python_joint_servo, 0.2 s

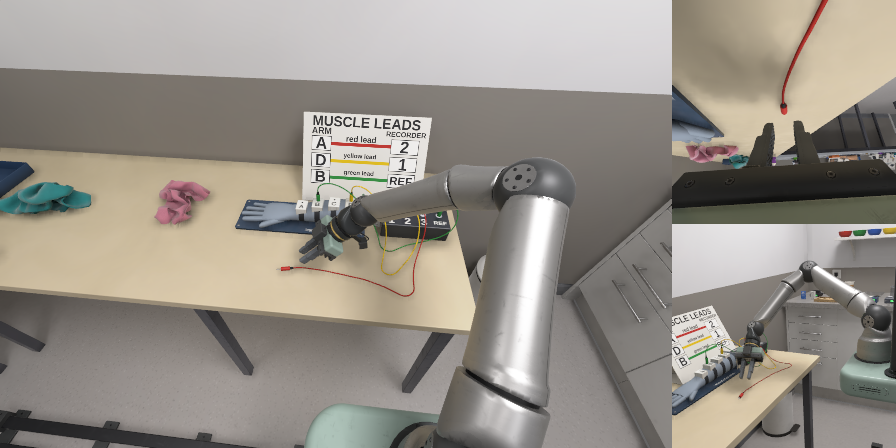R joints 21 58 51 105 12 31 79, 492 296 63, -16 71 -68, -97 -23 0, 23. Torso joints 506. Base. Head 6 47. Camera 12 158 717, 68 7 -73, 10 -99 0
arm.servo_j([0.372, 1.008, 0.884, 1.840, 0.209, 0.540, 1.373])
arm.gripper.move(0.023)
torso.move(0.506)
base.move(0.000, 0.000, 0.000)
head.move(0.102, 0.821)

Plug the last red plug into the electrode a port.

arm.servo_j([0.371, 1.007, 0.880, 1.838, 0.213, 0.542, 1.365])
